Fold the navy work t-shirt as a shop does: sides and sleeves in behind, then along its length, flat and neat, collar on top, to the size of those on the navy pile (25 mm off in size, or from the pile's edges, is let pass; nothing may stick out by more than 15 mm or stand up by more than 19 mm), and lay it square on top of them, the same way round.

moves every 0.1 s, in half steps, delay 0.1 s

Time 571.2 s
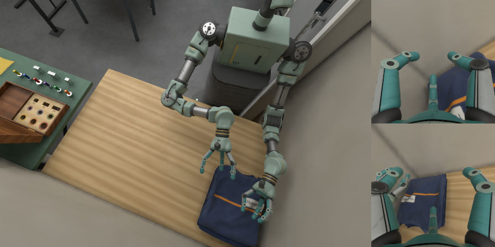C570 R552685259490531405441575530130t500427647i563536647m437537647e501690348 L587693214445504416417507555063t500541647i534481647m467481647e639716327

Lt500498499i498501499m503501499
Lt500499500i500499500m498499500
Li502498501m496498501
hold
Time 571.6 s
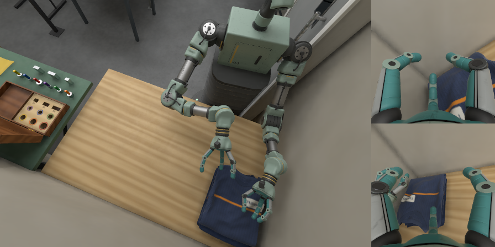C570 R552685259490531405441575531130t500427647i563536647m437537647e501690348 L587693214445504416417507555060t500538646i533481647m467481647e639716327

Li501500500
hold
R503498503
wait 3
B500500499
B498500489
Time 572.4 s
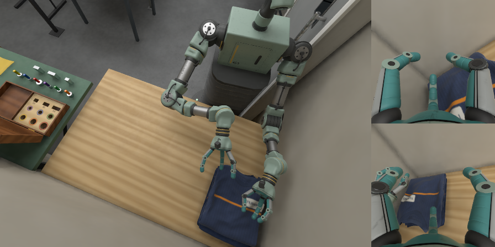C570 R552685259490531405441575531130t500427647i563536647m437537647e501690348 L587693214445504416417507555060t500538646i533481647m467481647e639716327

B495500474
R499496504 B493500464
B494500467
B496500481
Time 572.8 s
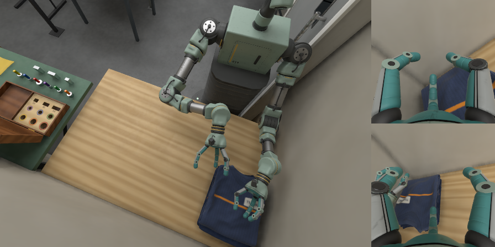C570 R541685265483531406444575535130t500427647i563536647m437537647e496690358 L573693217439504421421507561060t500538646i533481647m467481647e632716326

hold
B500500499
B500500497
B499500495
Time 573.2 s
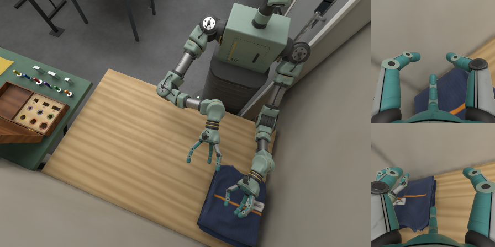C570 R538685267481531407444575536130t500427647i563536647m437537647e495690360 L568694219438504422422507563060t500538646i533481647m467481647e630716326

B498500493
B498500492
B498500490
B498500489
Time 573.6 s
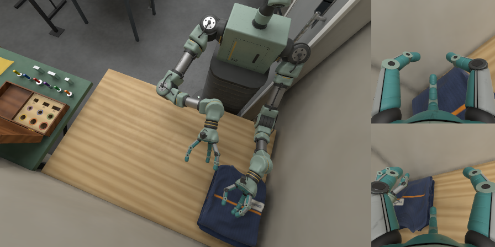C570 R535685269479531407445575537130t500427647i563536647m437537647e494690363 L564693220436503423424507564060t500538646i533481647m467481647e628716326

B498500487
B498500487
B497500485
B497500484
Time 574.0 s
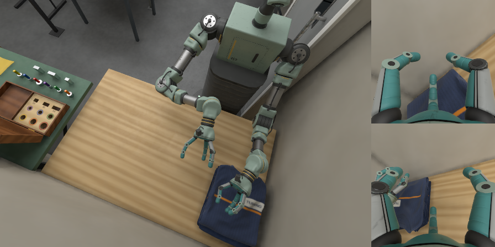C570 R530685272476531408447575539130t500427647i563536647m437537647e492690368 L557694222433504426426507567060t500538646i533481647m467481647e625716326

B497500483
B497500483
B496500483
B496500482
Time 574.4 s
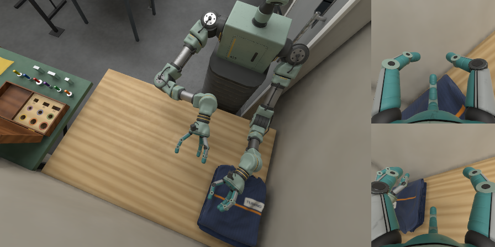C570 R523685277471531409449575542130t500427647i563536647m437537647e491690375 L548693226430504429429507570060t500538646i533481647m467481647e621716326

B497500482
B497500481
B496500481
B496500481
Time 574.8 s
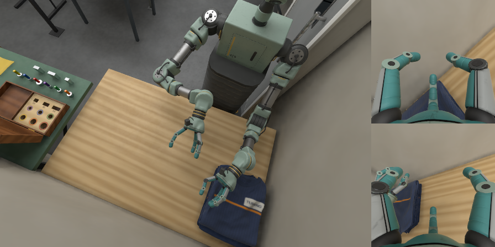C570 R515685283466531411451575545130t500427647i563536647m437537647e489690382 L537694231425504433434507575060t500538646i533481647m467481647e616716327

B497500482
B497500483
B497500483
B497500483
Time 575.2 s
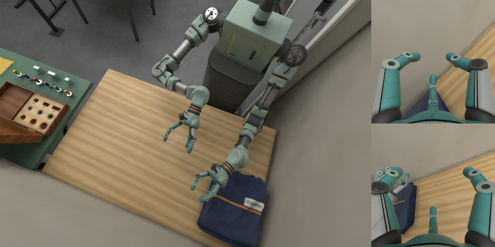C570 R510685288462531413453575547130t500427647i563536647m437537647e487690389 L529693235423504437437507577060t500538646i533481647m467481647e612716327

B497500484
B497500485
B497499486
B497499488
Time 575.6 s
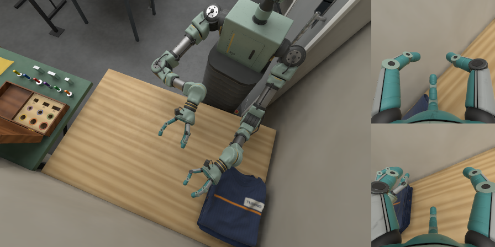C570 R504685294458531415455575549130t500427647i563536647m437537647e486690396 L521693240420504440441507580060t500538646i533481647m467481647e608716328

B498500489
B498500490
B498500491
B499500493
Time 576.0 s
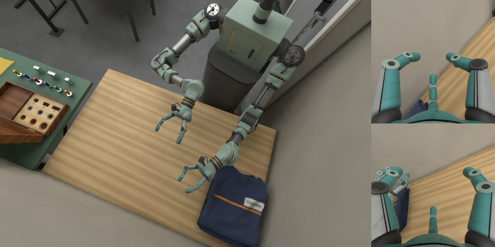C570 R501685298455531416457575550130t500427647i563536647m437537647e486690400 L516694243418504443443507582060t500538646i533481647m467481647e606716329

B499500495
B499500496
hold
hold
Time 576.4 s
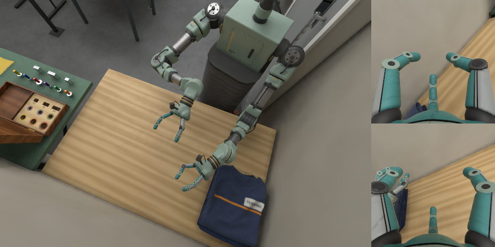C570 R499685300454531417458575551130t500427647i563536647m437537647e486690401 L514693245417504444444507583060t500538646i533481647m467481647e605716329

hold
hold
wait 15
B500499493
B499496478
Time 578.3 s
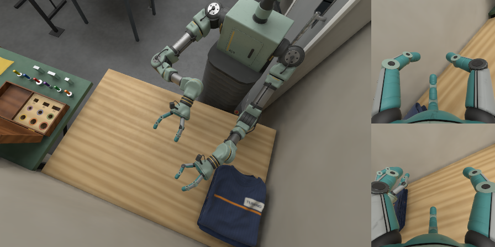C570 R498685300453531417458575551130t500427647i563536647m437537647e486690402 L513693245417503445445507583060t500538646i533481647m467481647e604716329

B498493461
B498491446
B498490436
B497489431
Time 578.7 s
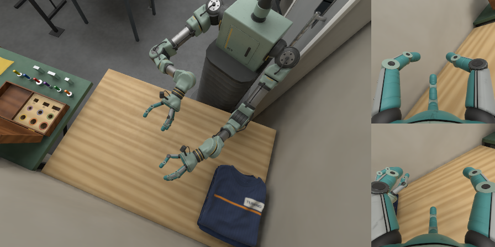C570 R479685319442531424466575557130t500427647i563536647m437537647e481690422 L486693263410504457457507590060t500538646i533481647m467481647e588716333

B497489434
B498490441
B499493454
B499495471
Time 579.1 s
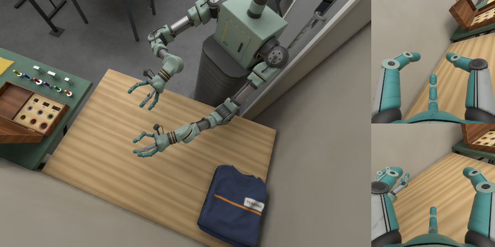C570 R460685346430531435476575561130t500427647i563536647m437537647e479690446 L457693289404504473473507596060t500538646i533481647m467481647e570716340

B499498487
B500500489
B501502479
B502502463
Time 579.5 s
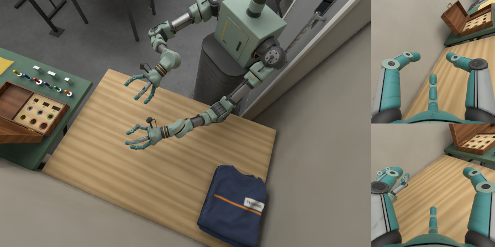C570 R456685352427531439478575563130t500427647i563536647m437537647e480690452 L450693295403503477478507597060t500538646i533481647m467481647e565716342

B502502450
B502502439
B503503431
B503504425
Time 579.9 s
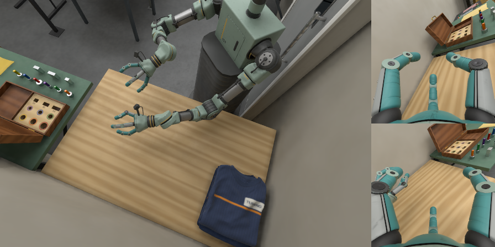C570 R444685376418531452489575565130t500427647i563536647m437537647e484690470 L429693321400504494494507600060t500538646i533481647m467481647e550716347

B503504422
B503503422
B504503425
B503503431
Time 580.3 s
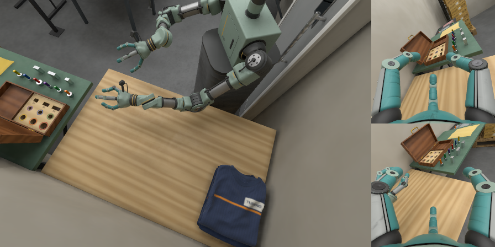C570 R434685414409531473506575566130t500427647i563536647m437537647e495690493 L406693364402504518519507598060t500538646i533481647m467481647e532716358

B502503439
B502502450
B502502463
B501501478
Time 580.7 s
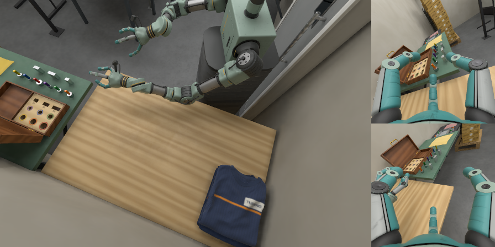C570 R433685433406531484514575565130t500427647i563536647m437537647e504690506 L399693388405504530531507595060t500538646i533481647m467481647e521716368

B500501489
B500506487
B499515472
B499523454
